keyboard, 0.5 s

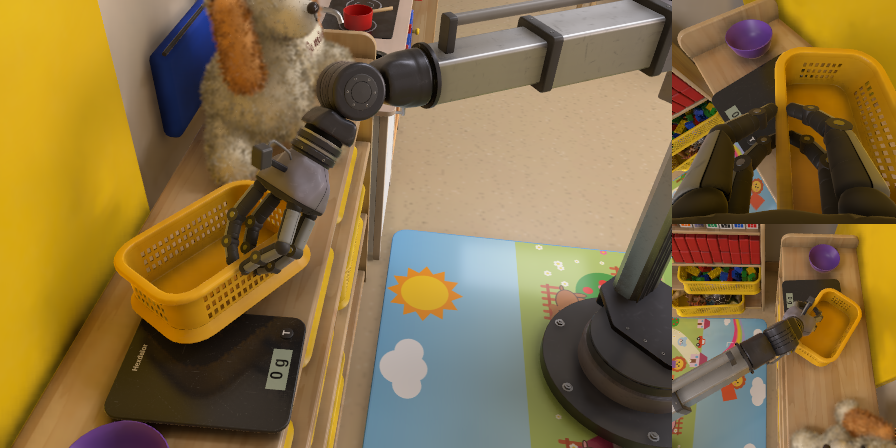R -109 546 568, -51 69 -52, -72 -1 70, 7, tips 19 -13 146, 18 10 147, -18 8 146, -18 -5 145. Camera 1397, 0 65 76, 100 0 0

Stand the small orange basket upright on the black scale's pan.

> d7 s50 q27 x7
